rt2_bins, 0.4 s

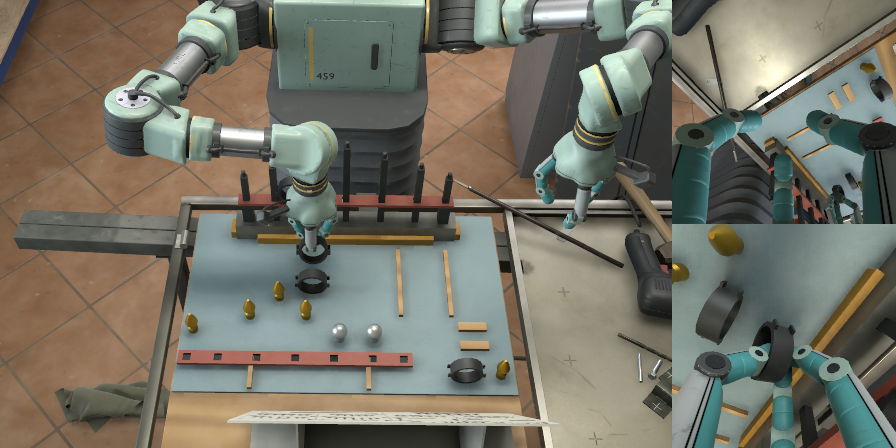R 406 -53 86, 0 0 -100, -100 -2 0, 2, tips 0 -13 145, 5 1 147, -8 3 146. L 469 360 274, 0 -1 -100, 100 -4 0, 46, tips 0 31 147, 27 -16 147, -26 -16 146. Base. Camera 1276 20 1186, -64 -2 -77, -4 100 0

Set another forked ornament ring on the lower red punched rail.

0 125 134 195 130 127 127 255 128 128 128 128 128 128 128 128 128 128 128 128 128 128 128 172 128 128 128 128 128 128 128 128 128 128 128 128
